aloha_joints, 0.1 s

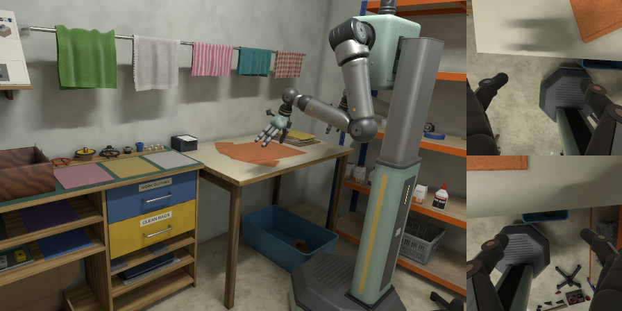R joints -26 1 1 135 17 -92 74, 359 -263 933, 30 -1 -96, -1 -100 0, 92, tips 0 -56 145, 23 103 129, 0 54 147, -23 99 132. L joints -27 3 -2 135 22 -91 72, 355 262 930, 29 1 -96, 0 -100 -1, 92, tips 0 56 145, 23 -100 131, 0 -54 147, -23 -100 131. Torso joints 880. Base. Camera -583 1369 1286, 71 -64 -29, -66 -75 6
[-0.472, 0.052, -0.033, 2.362, 0.376, -1.594, 1.248, 0.73, 0.000, 0.056, 0.145, 0.023, -0.100, 0.131, 0.000, -0.054, 0.147, -0.023, -0.100, 0.131, -0.462, 0.010, 0.010, 2.364, 0.290, -1.601, 1.286, 0.73, 0.000, -0.056, 0.145, 0.023, 0.103, 0.129, 0.000, 0.054, 0.147, -0.023, 0.099, 0.132, 0.880, 0.000, 0.000, 0.000]

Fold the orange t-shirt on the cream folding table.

[-0.468, 0.062, -0.034, 2.376, 0.366, -1.613, 1.267, 0.73, 0.000, 0.056, 0.145, 0.023, -0.103, 0.129, 0.000, -0.054, 0.147, -0.023, -0.103, 0.129, -0.459, 0.020, 0.007, 2.378, 0.285, -1.619, 1.300, 0.73, 0.000, -0.056, 0.145, 0.023, 0.102, 0.129, 0.000, 0.053, 0.147, -0.023, 0.103, 0.128, 0.854, 0.000, 0.000, 0.000]
